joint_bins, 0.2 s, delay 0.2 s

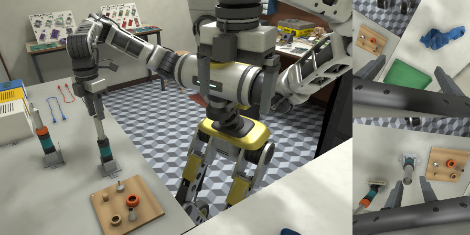R joints 137 45 -120 104 -58 89 -130, 405 -211 233, 0 0 -100, -1 100 0, 38. L joints -24 143 56 80 -43 111 -144, 380 244 409, 0 0 -100, 0 100 0, 110. Torso joints 326. Base. Camera 745 444 614, -63 -59 -51, -66 75 -5

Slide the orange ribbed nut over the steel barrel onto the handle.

115 103 130 120 128 113 130 111 128 128 128 129 128 128 128 255 128 128 128 128
